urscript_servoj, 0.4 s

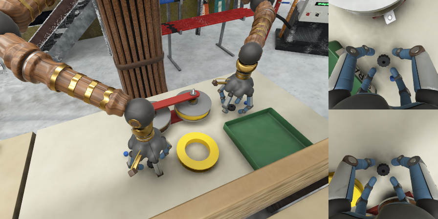R joints 33 84 -116 86 85 -64 -131, 720 -167 24, 0 0 -100, -99 -11 0, 69, tips 0 -44 179, 45 0 179, 0 44 179, -44 0 178. L joints 63 68 -107 109 64 -82 71, 594 303 23, 0 0 -100, -94 -35 0, 75, tips 0 48 180, 47 0 179, 0 -47 179, -46 0 179. Torso joints 430. Base. Camera 1025 -192 627, -66 21 -73, 36 93 -6
servoj([0.5736, 1.4699, -2.0220, 1.5070, 1.4850, -1.1132, -2.2782]) # right
rq_move(165) # right
set_thumb([0.000, -0.044, 0.179]) # right
set_index([0.045, 0.000, 0.179]) # right
set_middle([0.000, 0.044, 0.179]) # right
set_ring([-0.044, 0.000, 0.178]) # right
servoj([1.1056, 1.1955, -1.8629, 1.8964, 1.1143, -1.4335, 1.2345]) # left
rq_move(157) # left
set_thumb([0.000, 0.048, 0.180]) # left
set_index([0.047, 0.000, 0.179]) # left
set_middle([0.000, -0.047, 0.179]) # left
set_ring([-0.046, 0.000, 0.179]) # left
set_torso([0.430])
set_base([0.000, 0.000, 0.0000])

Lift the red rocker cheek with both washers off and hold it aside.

servoj([0.6013, 1.5504, -1.9734, 1.5817, 1.5387, -1.1665, -2.2257]) # right
rq_move(140) # right
set_thumb([0.000, -0.054, 0.179]) # right
set_index([0.055, 0.000, 0.178]) # right
set_middle([0.000, 0.054, 0.179]) # right
set_ring([-0.054, 0.000, 0.178]) # right
servoj([1.1091, 1.2551, -1.8054, 1.9610, 1.1853, -1.4828, 1.1643]) # left
rq_move(160) # left
set_thumb([0.000, 0.047, 0.179]) # left
set_torso([0.433])
set_base([0.000, 0.000, -0.0001])
